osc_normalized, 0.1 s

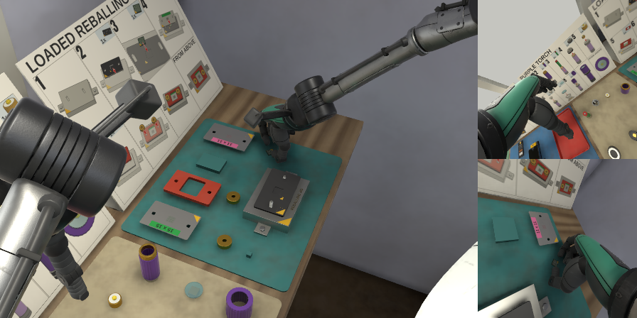R 511 -520 824, 0 1 -100, 76 -65 -1, 13, tips 17 27 107, 17 67 108, 6 43 74, -10 40 66, -22 39 60. L 521 26 1103, 0 0 -100, -100 0 0, 96, tips 15 12 123, 21 -106 124, 4 -106 125, -13 -107 122, -28 -104 102. Base. Camera 219 187 1508, 34 -65 -68, -87 -48 3

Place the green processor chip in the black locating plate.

[-0.001, -0.001, -0.014, 0.000, 0.000, 0.000, 0.73, 0.000, 0.000, 0.000, 0.000, 0.000, 0.000, 0.000, 0.000, 0.000, 0.000, 0.000, 0.000, 0.000, 0.000, 0.000, 0.000, 0.000, 0.000, 0.000, 0.000, 0.000, -1.00, 0.000, 0.000, 0.000, 0.000, 0.000, 0.000, 0.000, 0.000, 0.000, 0.000, 0.000, 0.000, 0.000, 0.000, 0.000, 0.000, 0.000, 0.000]
